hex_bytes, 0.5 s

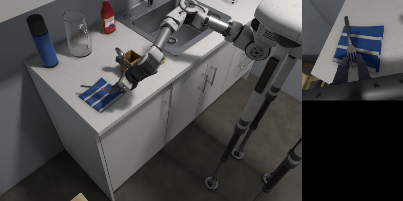R -149 838 764, -67 74 9, 25 11 96, 20. Camera 909, 1 77 64, 100 -2 0

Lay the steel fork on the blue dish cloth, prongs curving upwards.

6D17D39CC7C480F678FFF
